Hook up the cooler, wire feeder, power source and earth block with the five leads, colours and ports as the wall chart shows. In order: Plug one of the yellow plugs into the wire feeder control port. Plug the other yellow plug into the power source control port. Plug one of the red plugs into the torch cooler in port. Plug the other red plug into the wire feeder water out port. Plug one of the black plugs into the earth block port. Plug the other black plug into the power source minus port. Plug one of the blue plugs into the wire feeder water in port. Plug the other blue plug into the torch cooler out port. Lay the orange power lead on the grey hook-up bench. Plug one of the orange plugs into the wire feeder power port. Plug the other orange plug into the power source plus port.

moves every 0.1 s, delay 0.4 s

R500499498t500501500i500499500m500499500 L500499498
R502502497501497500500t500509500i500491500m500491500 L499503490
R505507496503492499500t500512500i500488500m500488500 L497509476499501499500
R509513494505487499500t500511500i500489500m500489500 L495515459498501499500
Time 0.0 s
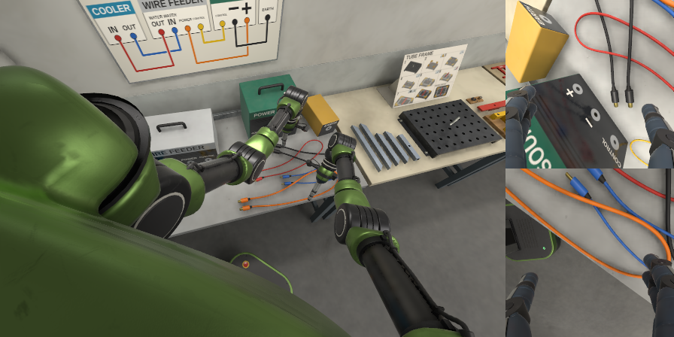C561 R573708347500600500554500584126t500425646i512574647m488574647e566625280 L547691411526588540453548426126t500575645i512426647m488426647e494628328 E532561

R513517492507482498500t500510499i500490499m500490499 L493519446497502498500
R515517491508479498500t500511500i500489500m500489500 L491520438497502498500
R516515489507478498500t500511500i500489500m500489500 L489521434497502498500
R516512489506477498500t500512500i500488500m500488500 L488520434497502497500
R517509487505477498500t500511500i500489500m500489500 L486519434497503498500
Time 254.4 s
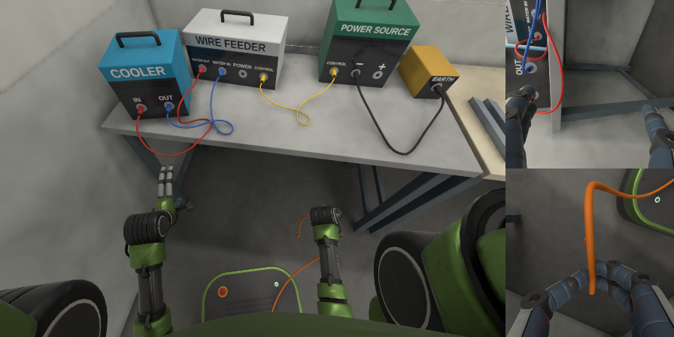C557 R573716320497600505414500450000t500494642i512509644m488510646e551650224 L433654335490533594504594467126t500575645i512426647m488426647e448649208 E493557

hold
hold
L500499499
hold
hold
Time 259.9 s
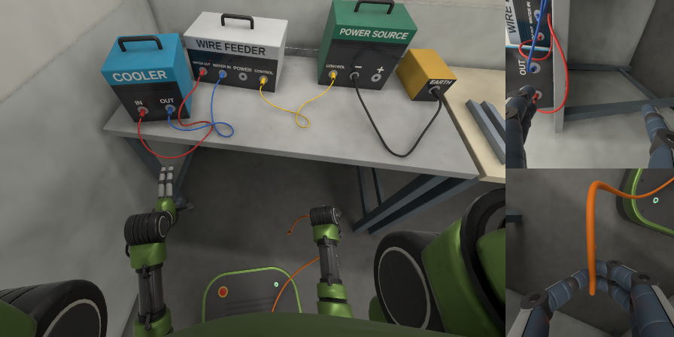C557 R573717320497600505414500450000t500494642i512509644m488510646e551649224 L433654335490533594504594467126t500575645i512426647m488426647e448648208 E493557

hold
hold
hold
hold
hold
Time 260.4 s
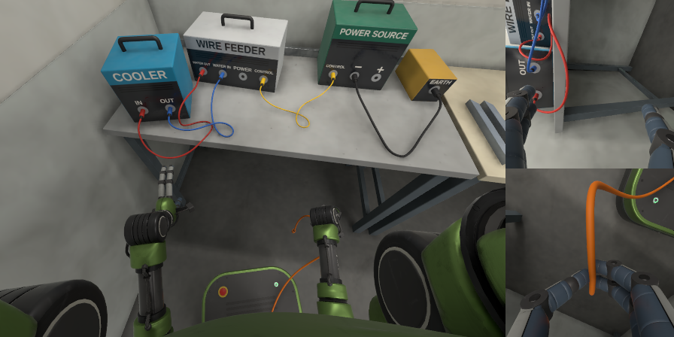C557 R573717320497600505414500450000t500494642i512509644m488510646e551649224 L433654335490533594504594467126t500575645i512426647m488426647e448648208 E493557

hold
hold
hold
hold
hold
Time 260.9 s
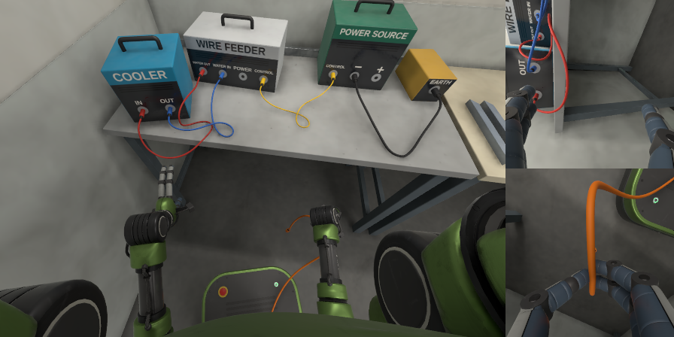C557 R573717320497600505414500450000t500494642i512509644m488510646e551649224 L433654335490533594504594467126t500575645i512426647m488426647e448648208 E493557

hold
hold
hold
hold
hold
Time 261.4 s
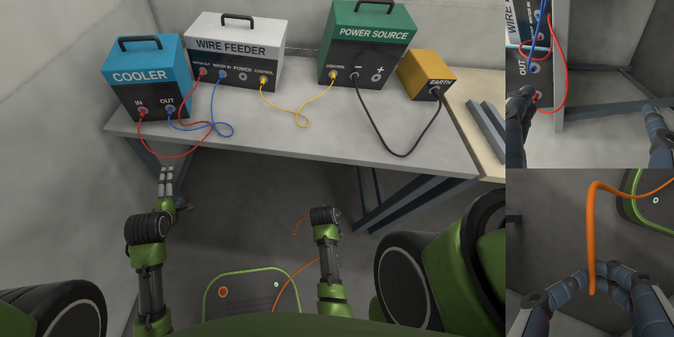C557 R573717320497600505414500450000t500494642i512509644m488510646e551649224 L433654335490533594504594467126t500575645i512426647m488426647e448648208 E493557

hold
hold
hold
hold
hold
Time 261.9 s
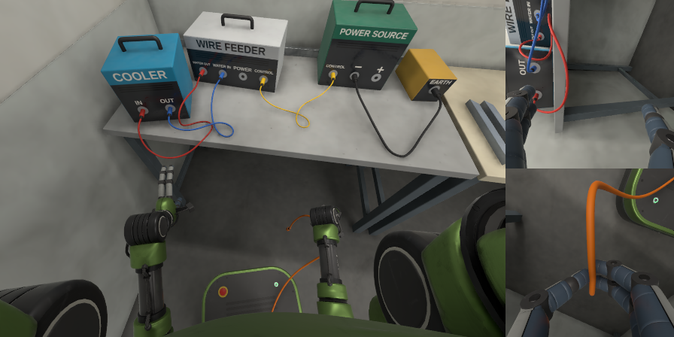C557 R573717320497600505414500450000t500494642i512509644m488510646e551649224 L433654335490533594504594467126t500575645i512426647m488426647e448648208 E493557

hold
hold
hold
hold
hold
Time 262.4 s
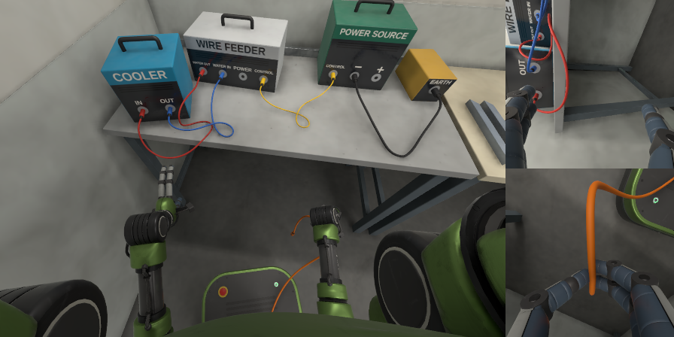C557 R573717320497600505414500450000t500494642i512509644m488510646e551649224 L433654335490533594504594467126t500575645i512426647m488426647e448648208 E493557

hold
hold
hold
hold
hold
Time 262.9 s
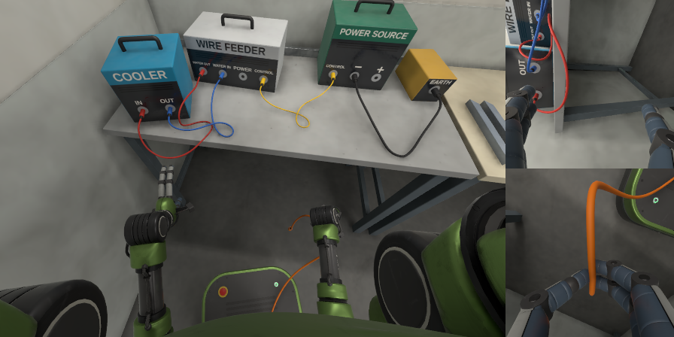C557 R573717320497600505414500450000t500494642i512509644m488510646e551649224 L433654335490533594504594467126t500575645i512426647m488426647e448648208 E493557

hold
hold
hold
hold
hold
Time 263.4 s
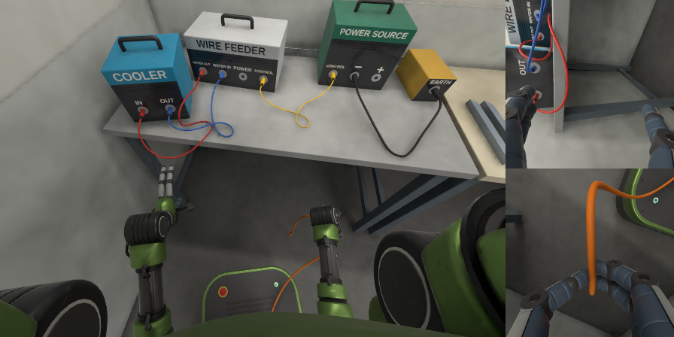C557 R573717320497600505414500450000t500494642i512509644m488510646e551649224 L433654335490533594504594467126t500575645i512426647m488426647e448648208 E493557

hold
hold
hold
hold
hold
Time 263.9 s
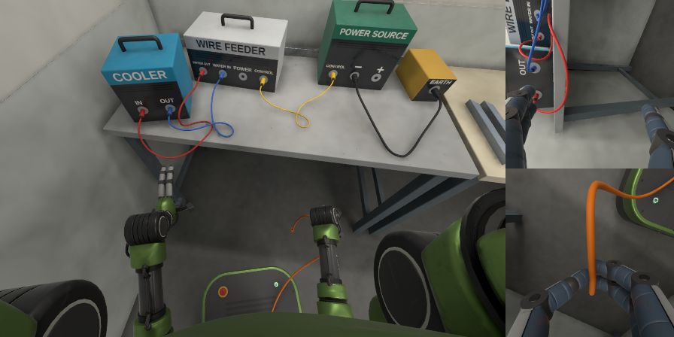C557 R573717320497600505414500450000t500494642i512509644m488510646e551649224 L433654335490533594504594467126t500575645i512426647m488426647e448648208 E493557

hold
hold
hold
hold
hold
